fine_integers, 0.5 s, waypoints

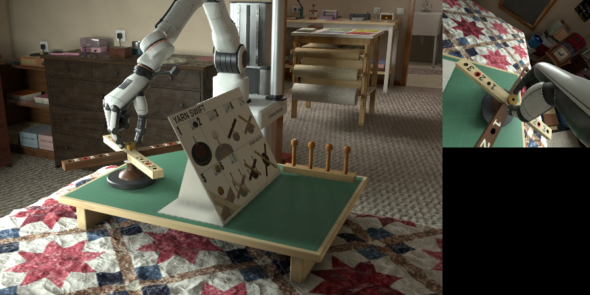R 778 -1 902, -4 1 -100, 90 -43 -4, 19, tips 21 38 176, 24 94 177, 9 63 99, -14 59 88, -31 57 80. Base. Camera 1987 886 1348, -86 -41 -30, -43 90 0
77838,-148,90240,-26263,-16609,415,1925,2120,3832,17648,2352,9427,17734,905,6349,9911,-1392,5892,8821,-3098,5734,7972,0,0,0

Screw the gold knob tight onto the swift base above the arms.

77833,-162,90257,-26270,-16604,413,0,737,5538,17584,3866,7739,17563,897,6342,9914,-1396,5899,8835,-3067,5732,7975,1,-1,-1
